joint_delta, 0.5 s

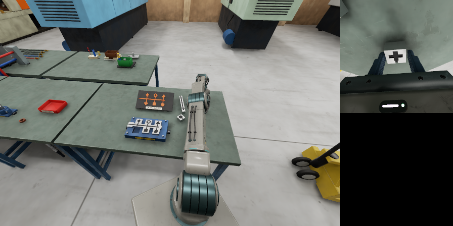R joints 30 79 -21 30 11 57 35, 674 -485 32, 10 -30 -95, 95 32 0, 49. Torso joints 583. Base. Camera -3 118 735, 64 -28 -72, -40 -92 0

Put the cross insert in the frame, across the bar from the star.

R495474500524499502496485 B500500500
